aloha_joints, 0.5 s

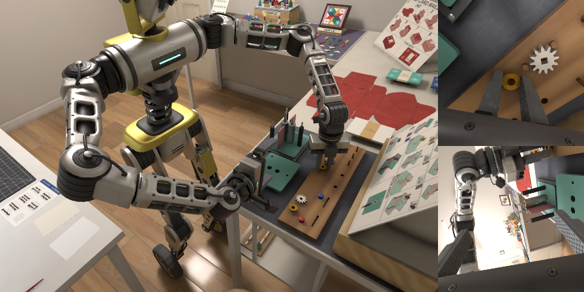R joints 82 32 -114 84 13 44 148, 445 36 186, -12 98 -17, 2 -17 -99, 110. L joints 82 41 -108 78 -92 65 -10, 504 259 36, 0 0 -100, 74 67 1, 23. Torso joints 451. Base. Camera 763 -420 715, -57 50 -65, 71 70 -8
[1.427, 0.715, -1.892, 1.353, -1.598, 1.141, -0.176, 0.21, 1.439, 0.550, -1.997, 1.466, 0.223, 0.765, 2.589, 1.00, 0.451, 0.000, 0.000, 0.000]

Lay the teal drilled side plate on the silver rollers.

[1.491, 0.765, -1.878, 1.437, -1.587, 1.204, -0.132, 0.00, 1.439, 0.550, -1.997, 1.466, 0.223, 0.764, 2.589, 1.00, 0.451, 0.000, 0.000, 0.000]
